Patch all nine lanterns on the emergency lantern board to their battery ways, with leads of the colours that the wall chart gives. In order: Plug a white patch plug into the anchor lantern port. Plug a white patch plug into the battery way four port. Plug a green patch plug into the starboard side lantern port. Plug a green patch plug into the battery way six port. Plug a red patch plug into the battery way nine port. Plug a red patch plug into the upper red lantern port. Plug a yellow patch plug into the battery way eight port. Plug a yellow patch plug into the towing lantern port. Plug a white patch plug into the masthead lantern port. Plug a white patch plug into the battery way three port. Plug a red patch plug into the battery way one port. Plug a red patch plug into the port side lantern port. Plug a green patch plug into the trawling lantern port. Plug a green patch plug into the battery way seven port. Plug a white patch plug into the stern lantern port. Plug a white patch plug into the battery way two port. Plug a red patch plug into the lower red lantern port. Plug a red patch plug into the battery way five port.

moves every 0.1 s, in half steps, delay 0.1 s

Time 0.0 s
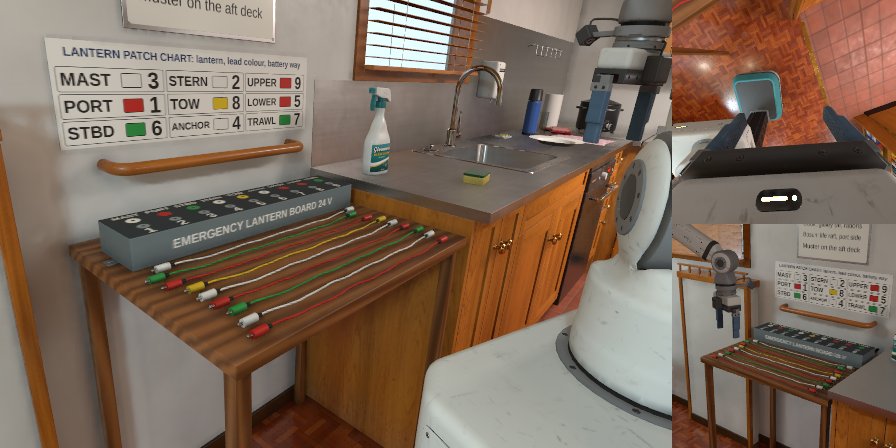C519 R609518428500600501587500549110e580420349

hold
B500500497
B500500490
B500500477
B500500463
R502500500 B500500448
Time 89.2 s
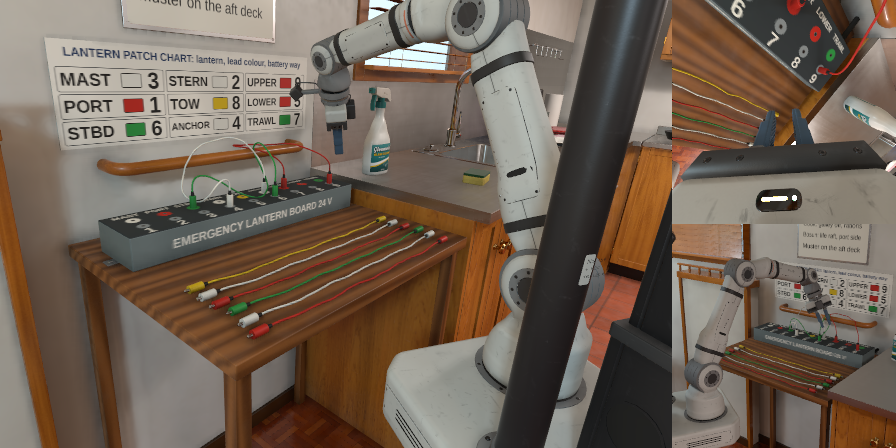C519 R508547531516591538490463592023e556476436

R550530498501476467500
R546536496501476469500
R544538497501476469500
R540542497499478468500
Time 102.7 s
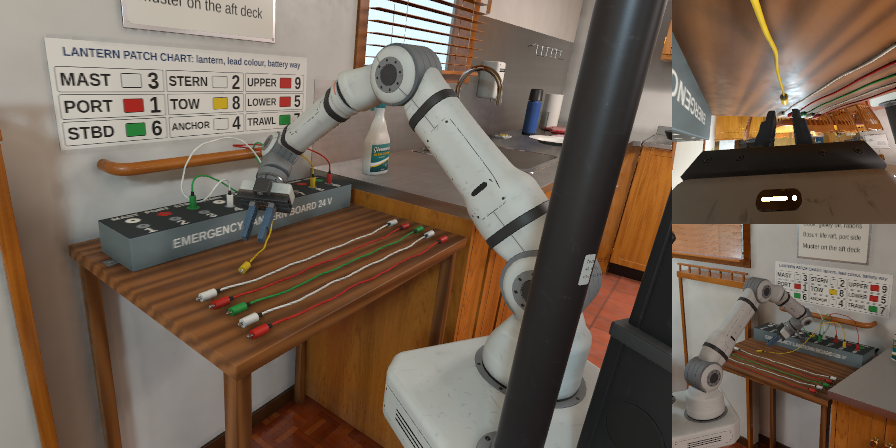C519 R462584466484565425598500479022e530499453

hold
hold
R495502481
R492506463
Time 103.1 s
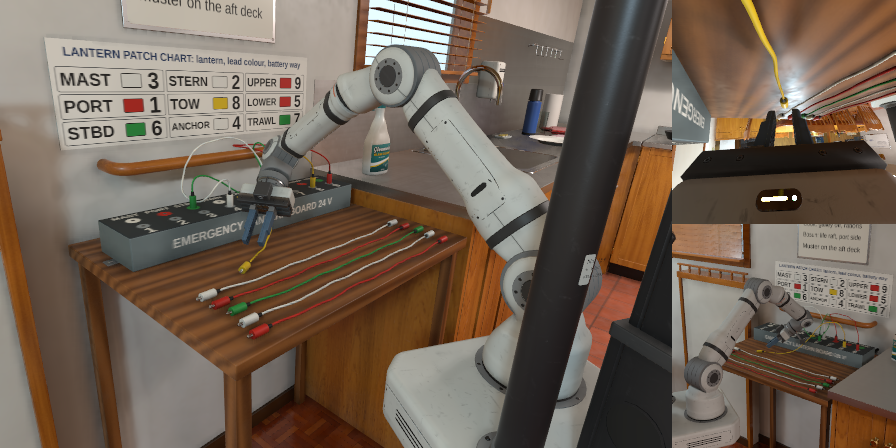C519 R462585465484564425598500479022e529499453

R490512453
R491520455500498500500
R494526466
R496530476
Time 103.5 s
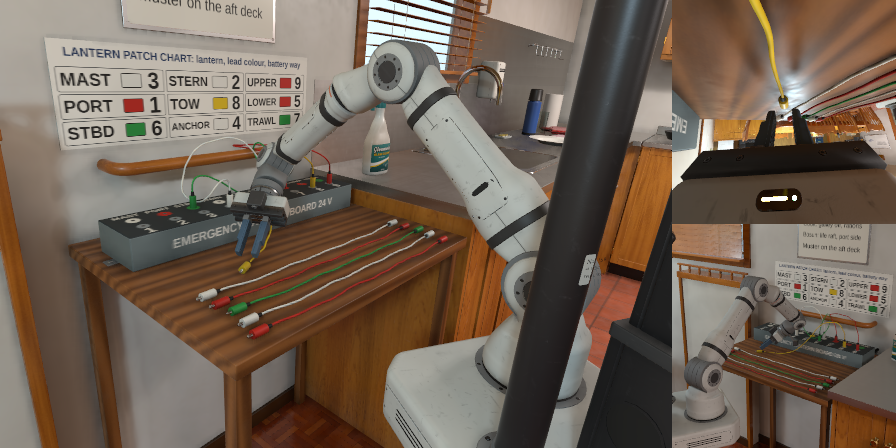C519 R460588457484564425598500480022e528498450

R498526488
R499520494
R500510498
hold
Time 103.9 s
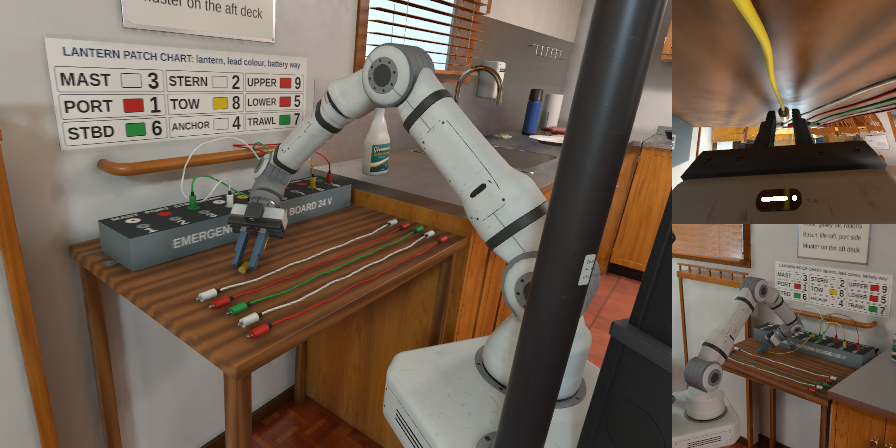C519 R460593454484564425598500480022e526499450

R500502500500500498484
hold
hold
hold
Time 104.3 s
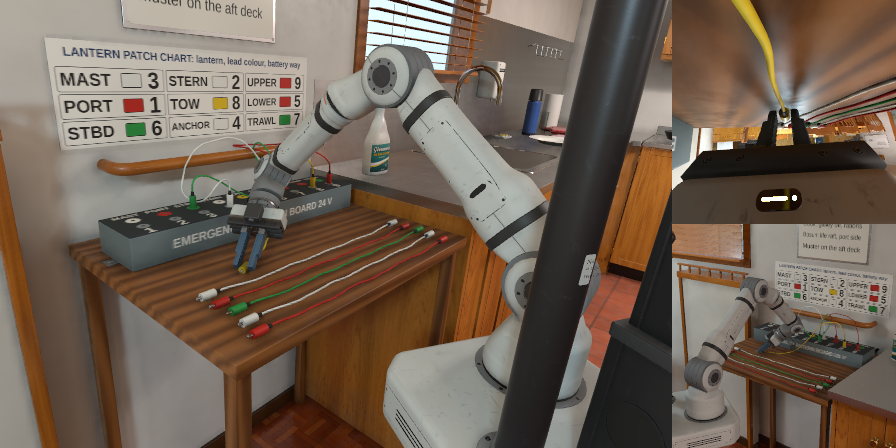C519 R460593454485564425598500480014e526500450

hold
hold
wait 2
R502478502
R503452504502500500500
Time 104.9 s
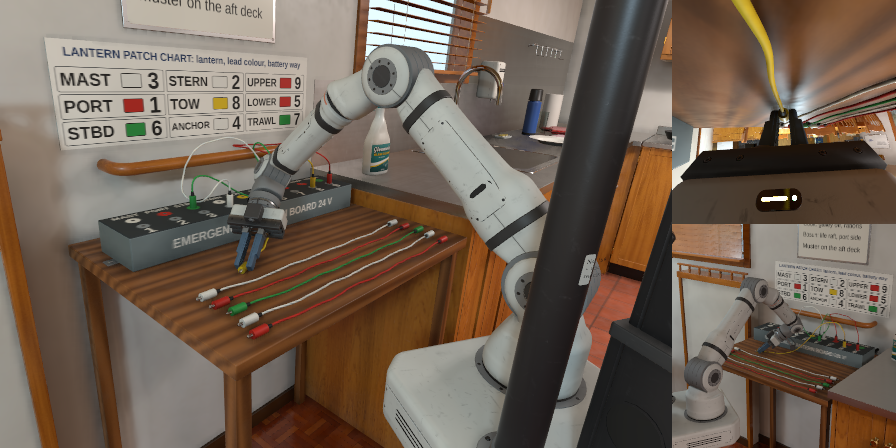C519 R460593454485564425598500480013e526500450

R506424513513496504500
R510410523523490506500
R515406540530486507500
R521410553532484507500
